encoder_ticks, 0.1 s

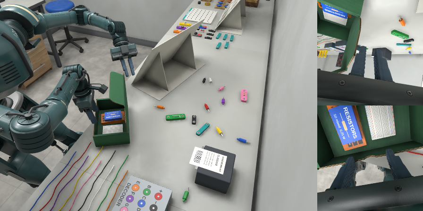R joints 89 25 -98 118 76 -82 85, 374 -39 876, 15 3 -99, 16 -99 0, 59. L joints 70 58 -70 106 99 -51 154, 505 136 962, 30 -68 -67, 92 40 2, 16. Torso joints 354. Base. Camera 656 -713 1558, -2 73 -68, 100 3 0
3056,2333,933,3389,2912,1114,3015,59,2847,2702,1252,3260,3175,1465,3799,16,354,0,0,2048

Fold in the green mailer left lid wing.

3049,2333,927,3383,2906,1120,3010,59,2848,2701,1252,3257,3176,1464,3799,56,353,0,0,2048
